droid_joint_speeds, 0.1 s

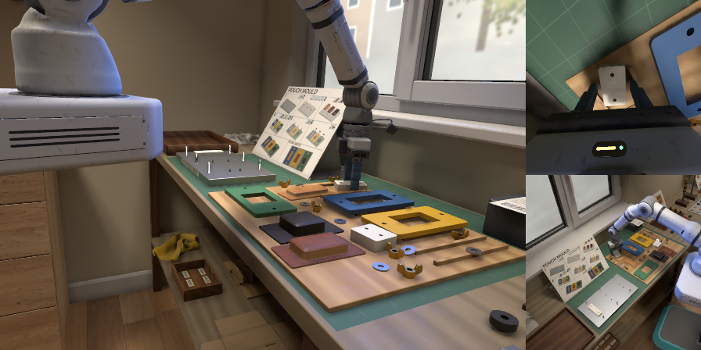R joints 8 67 75 0 38 32, 695 -94 30, 0 0 -100, -64 -77 0, 60. Torso joints 610. Base. Camera -95 -633 270, 64 73 -24, 76 -65 5

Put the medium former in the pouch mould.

[0.00, -0.01, 0.03, 0.00, -0.02, 0.00, 0.81, 0.000, 0.000, 0.000, 0.00]
